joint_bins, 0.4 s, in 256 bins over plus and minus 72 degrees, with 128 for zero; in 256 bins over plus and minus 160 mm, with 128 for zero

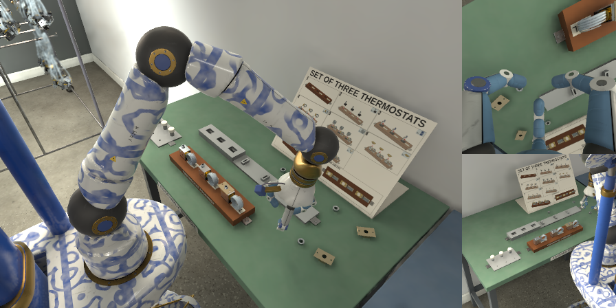R joints -5 28 -31 104 24 63 -84, 458 -104 936, -10 18 -98, 70 71 6, 42, tips 0 -29 133, 25 15 133, -25 14 133. Torso joints 512. Base. Camera 124 -490 1559, 34 68 -65, 89 -46 -2

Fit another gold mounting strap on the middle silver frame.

151 153 133 97 135 144 100 74 128 128 128 128 128 128 128 128 128 128 128 128 128
